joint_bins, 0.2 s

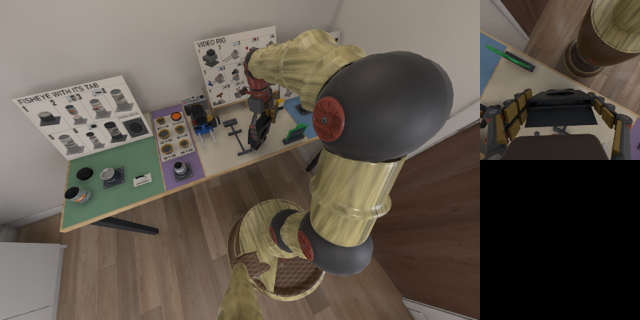R joints 6 -9 29 99 -9 71 144, 445 -86 154, -18 -13 -98, -56 83 -1, 115. Torso joints 40. Base. Camera 38 169 713, 46 -16 -87, -33 -94 0

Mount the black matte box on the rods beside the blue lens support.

113 123 128 133 121 125 95 205 128 128 128 128
